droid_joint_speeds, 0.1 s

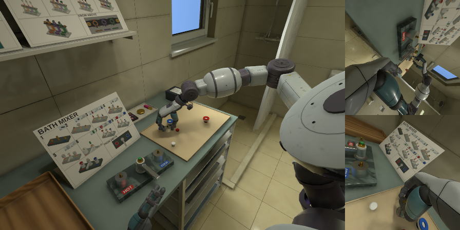R joints 145 53 -114 104 92 -42 11, 794 -183 880, 0 0 -100, 76 65 0, 29, tips 22 34 153, 33 83 154, 9 83 155. L joints 26 28 21 137 108 -71 114, 503 178 973, 7 -85 52, -45 44 78, 119, tips 21 14 152, 30 -130 154, 6 -130 154. Torso joints 287. Base. Camera 236 388 1504, 56 -61 -56, -75 -67 -1

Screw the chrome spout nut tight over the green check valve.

[0.14, -0.25, 0.04, 0.24, -0.26, -0.08, 0.63, 0.88, 0.000, 0.000, 0.000, 0.000, 0.000, 0.000, 0.000, 0.000, 0.000, 0.02, 0.02, 0.01, 0.03, 0.00, 0.01, 0.04, 0.00, 0.000, 0.000, 0.000, 0.000, 0.000, 0.000, 0.000, 0.000, 0.000, -0.014, 0.000, 0.000, 0.00]
